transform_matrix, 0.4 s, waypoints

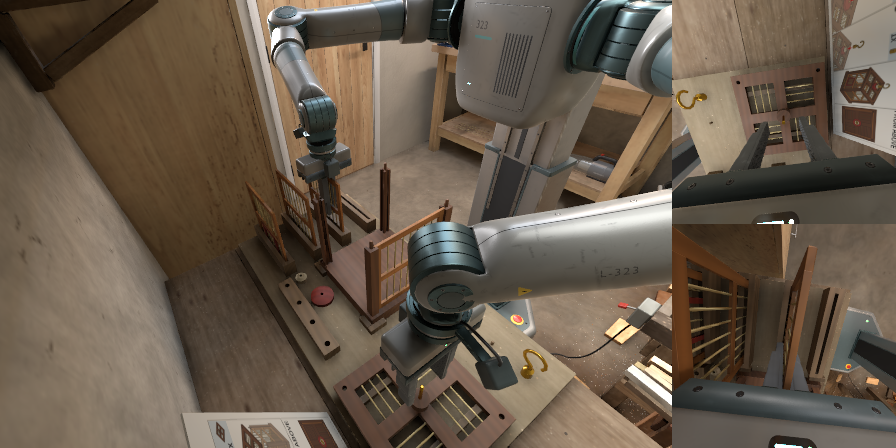R 555 -94 101, 0 0 -100, -100 -7 0, 5. L 652 388 121, 0 0 -100, 100 7 0, 56. Base. Camera 826 526 623, -31 -69 -65, -87 48 -9
right matrix: 0.074 -0.997 0.001 0.555 -0.997 -0.074 -0.002 -0.094 0.002 -0.001 -1.000 0.101; gripper: 0.005
left matrix: -0.072 0.997 0.004 0.652 0.997 0.072 0.004 0.388 0.004 0.004 -1.000 0.121; gripper: 0.056
base: 0.000 0.000 0.000

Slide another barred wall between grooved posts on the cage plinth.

right matrix: 0.074 -0.997 -0.001 0.555 -0.997 -0.074 -0.002 -0.093 0.001 0.002 -1.000 0.119; gripper: 0.000
left matrix: -0.072 0.997 0.003 0.652 0.997 0.072 0.004 0.388 0.004 0.003 -1.000 0.121
